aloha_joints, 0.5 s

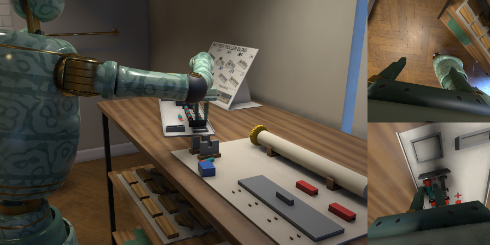R joints 90 43 -70 79 -143 120 131, 607 -300 32, 0 0 -100, -66 75 0, 24. L joints 112 90 -81 132 147 -128 89, 361 381 128, 0 0 -100, 0 -100 0, 110. Torso joints 206. Base. Camera -546 -1059 442, 77 56 -30, 59 -81 -1
[1.949, 1.571, -1.410, 2.310, 2.561, -2.230, 1.555, 1.00, 1.572, 0.751, -1.229, 1.380, -2.500, 2.096, 2.285, 0.21, 0.206, 0.000, 0.000, 0.000]

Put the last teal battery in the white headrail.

[1.949, 1.571, -1.410, 2.310, 2.561, -2.229, 1.554, 1.00, 1.658, 1.074, -1.282, 1.729, -2.366, 2.133, 1.806, 0.18, 0.206, 0.000, 0.000, 0.000]
